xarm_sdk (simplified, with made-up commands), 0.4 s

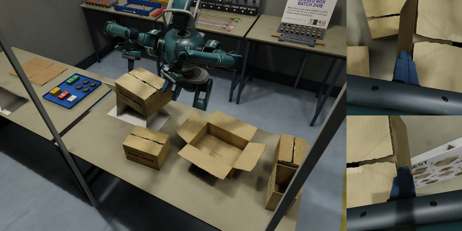R 472 -129 403, 43 8 -90, -20 -96 -18, 0. L 539 127 400, 36 -32 -87, -37 -91 19, 0. Base. Camera 1402 652 1170, -63 -35 -69, -45 89 -4
right.set_servo_cartesian([472.2, -129.1, 403.5, -168.8, -23.2, -16.5])
right.set_gripper_position(0)
left.set_servo_cartesian([539.5, 127.5, 399.7, 168.0, -26.6, -16.8])
left.set_gripper_position(0)
base.move(0.0, 0.0, 0.0)

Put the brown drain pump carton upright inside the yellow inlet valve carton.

right.set_servo_cartesian([472.5, -121.0, 404.4, -167.2, -23.3, -16.1])
right.set_gripper_position(3)
left.set_servo_cartesian([535.7, 117.9, 400.5, 166.7, -26.8, -17.3])
left.set_gripper_position(2)
base.move(0.2, 18.0, 0.3)
